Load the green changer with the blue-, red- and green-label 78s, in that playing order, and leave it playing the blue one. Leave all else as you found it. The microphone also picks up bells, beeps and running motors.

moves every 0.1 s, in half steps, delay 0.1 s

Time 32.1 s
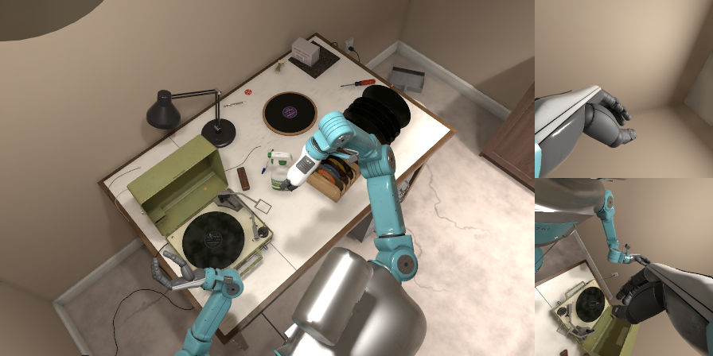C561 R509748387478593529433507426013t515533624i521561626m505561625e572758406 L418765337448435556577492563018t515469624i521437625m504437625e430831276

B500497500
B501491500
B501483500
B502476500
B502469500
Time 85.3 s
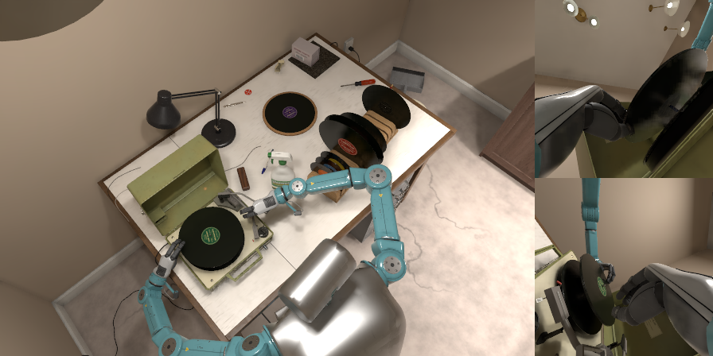C561 R468849411436577507434450443014t515532624i521561625m504561625e582807419 L403863384541519589480597489001t515461625i522445625m504447626e413851288

R501500538509480470500
R500500536510480472500
R500500536510478472500
R498500537512478471500
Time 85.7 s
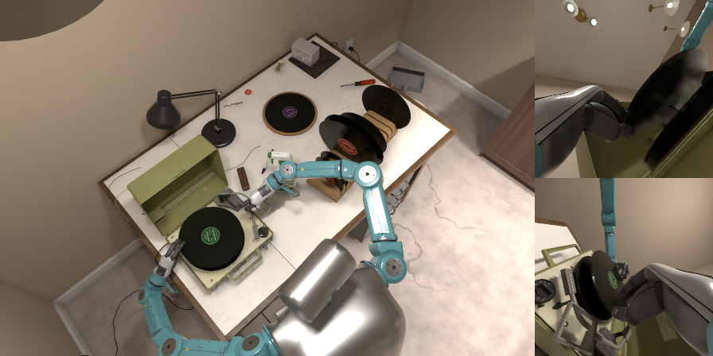C561 R469849418450587504435466432014t515532624i521561625m504561625e574799417 L403863384541519589480597489001t515461625i522445625m504447626e413851288

R498500537512478471500
R499500534510480472500
R499506532509480470500
R499510524508482476500
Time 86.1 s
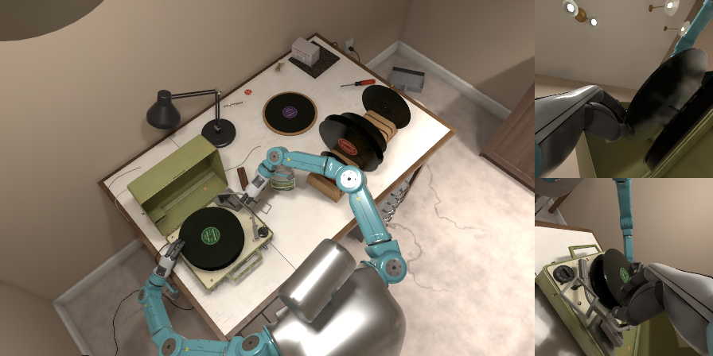C561 R469850426469595505442485420014t515532624i521561625m504561625e559797413 L403863384541519589480597489001t515462625i522445625m504447626e413851288

R498518516506490487500
R499526510
R501532504
R499536503
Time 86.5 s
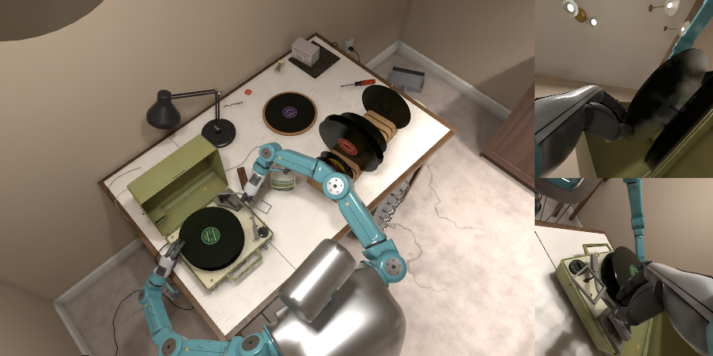C561 R470855429477597506446492416014t515532624i521561625m504561625e549802410 L403863384541519589480597489001t515461625i522445625m504447626e413851288

R500536500e505526508
R500528500
R500514500
hold
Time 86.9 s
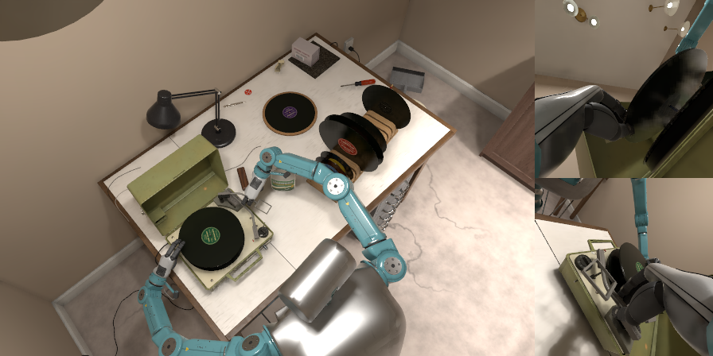C561 R470861429477597506446492416014t515532624i521561625m504561625e549806411 L403863384541519589480597489001t515461625i522445625m504447626e413851288

Lt498479491
hold
hold
hold
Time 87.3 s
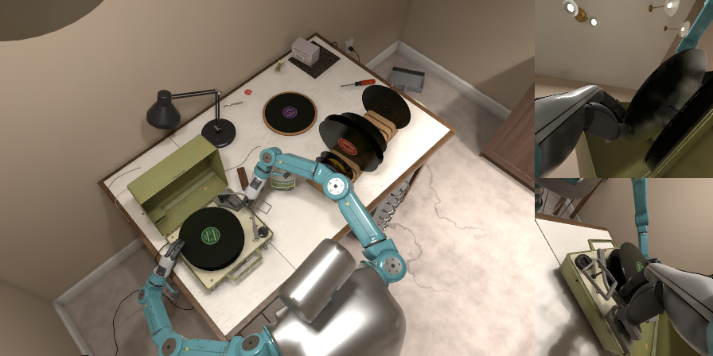C561 R470861429477597506446492416014t515532624i521561625m504561625e549806411 L403863384541519589480597489001t515461625i522445625m504447626e413851288

R498500501
hold
R497500499
hold
hold
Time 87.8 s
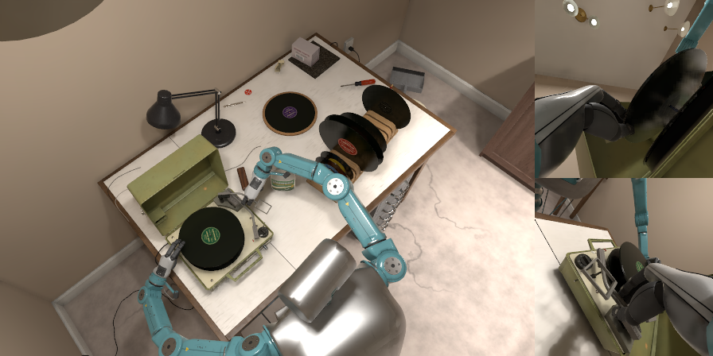C561 R469861429477597506446492416014t515532624i521561625m504561625e549806411 L403863384541519589480597489001t515461625i522445625m504447626e413851288

Rt500501501i500498500m500499501
Rt500504501i500495500m500496501
hold
Rt500506500i500495500m500494500
Rt500506500i500494500m500494500
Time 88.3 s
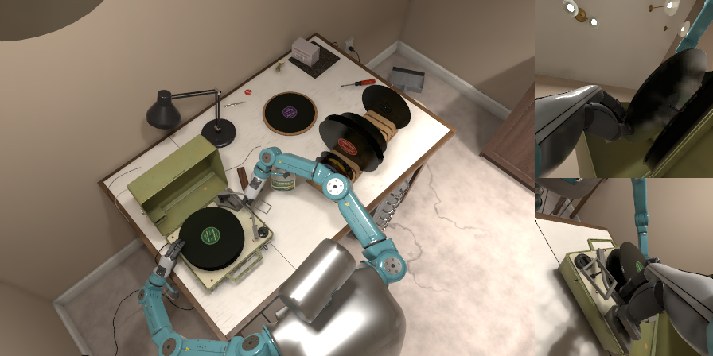C561 R469861429477597506446492416008t515534625i521557626m504558626e549806411 L403863384541519589480597489001t515461625i522445625m504447626e413851288

Rt500506500m500494500
Rt500506500i500495500
Rt501504498i500497498m501498498
Rt501508496i500495497m501497497
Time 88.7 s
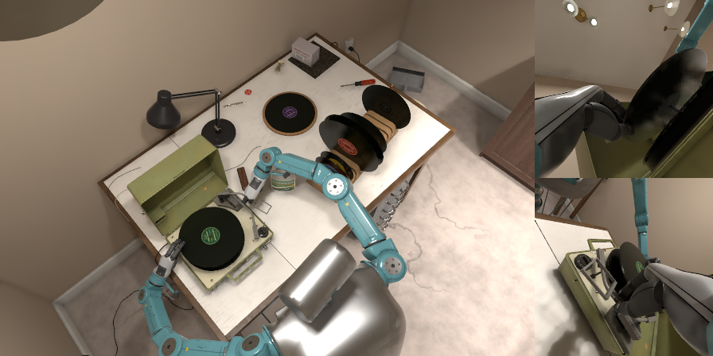C561 R469861429477597506446492416000t515540625i521553626m504553626e549806411 L403863384541519589480597489001t515461625i522445625m504447626e413851288

hold
Rt501508497i499495498m500497499
R500496500 Lt499479492i499509497m500508496
R500494500
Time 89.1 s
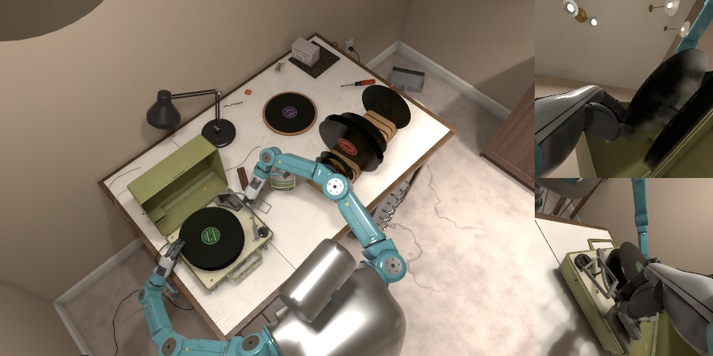C561 R469861429477597506446492416000t515542623i521552625m504551624e549806411 L403863384541519589480597489001t515461625i522445625m504447626e413851288

R500490500
R499490498
R497494492500508500500
R495498484498516501500
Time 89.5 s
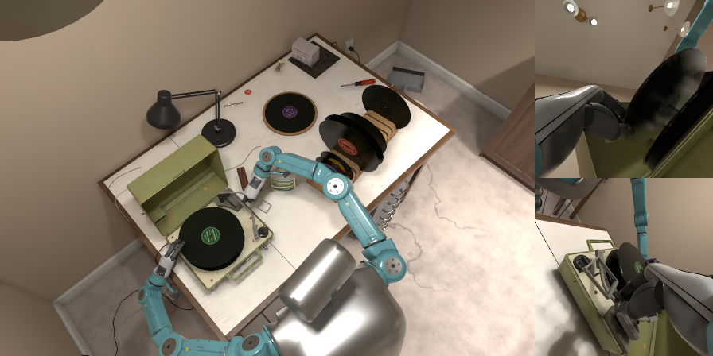C561 R469859429477597506446492416000t515542624i521552625m504551625e550805411 L403863384541519589480597489000t515461625i522445625m503447626e413851288

R492500474497526502500
R486500464495532503500
R484500460495536503500m500498499
R482500462498538504500
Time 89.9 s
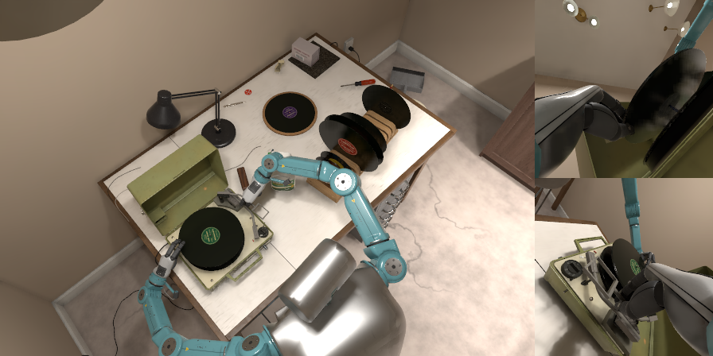C561 R467859424477597508432490427000t515542624i521552625m504551625e556800413 L403863384541519589480597489000t515461625i522445625m503447626e413851288

R479500464498538504500
R475500466496538505500
R472500468496538505500
R470498469499538506500
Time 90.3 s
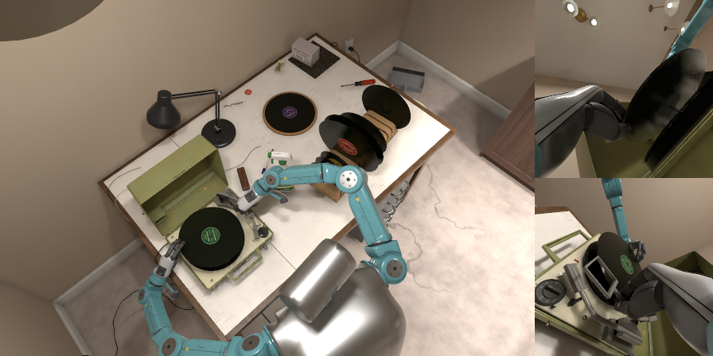C561 R463859416478597512415487449000t515542624i521552625m504550625e558791411 L403863384541519589480597489000t515461625i522445625m503447626e413851288

R468498469499536506500
R467500471499536506500
R465500475499538506500
R464500478501538504500
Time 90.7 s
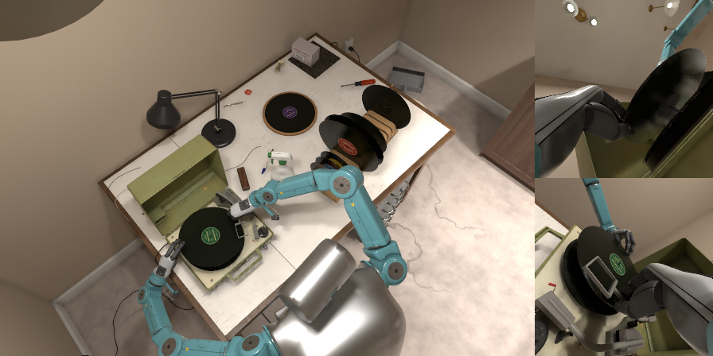C561 R456859409478596517404482478000t515542623i521552625m504550625e547778398 L403863384541519589480597489000t515461625i522445625m503447626e413851288

R465498482501534504500
R470498486501530504500e451482439
R469498489501528504500e458494451
R466500491501532504500e461502454
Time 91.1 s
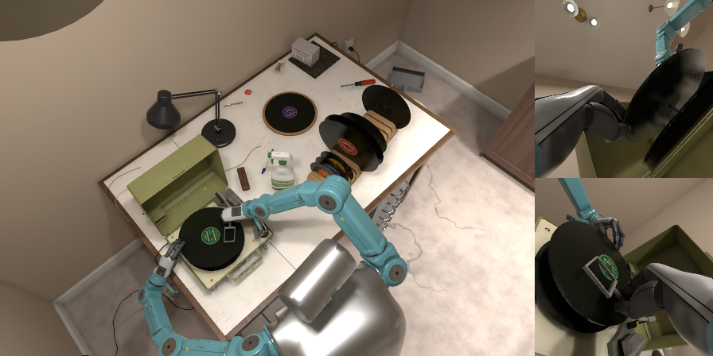C561 R449859406480595522402479499000t515542623i521552625m504550625e538774387 L403863384541519589480597489000t515461625i522445625m503447626e413851288

R460500490501536504500e457508452
R458500491501538504500e454514451 Li499510496
R460500493501536504500e460518457
R468500495501530504500e470522476
